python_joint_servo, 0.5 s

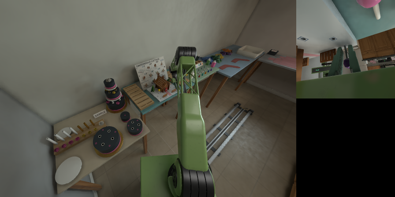R joints 10 64 71 -17 85 -20, 887 -217 878, -66 -18 -73, 29 -96 -3, 16. Torso joints 710. Base. Camera 21 189 1633, 70 -5 -71, -7 -100 0
arm.servo_j([0.174, 1.123, 1.233, -0.297, 1.488, -0.348])
arm.gripper.move(0.016)
torso.move(0.710)
base.move(0.000, 0.000, 0.000)

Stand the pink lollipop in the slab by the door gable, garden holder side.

arm.servo_j([0.166, 1.130, 1.167, -0.290, 1.545, -0.360])
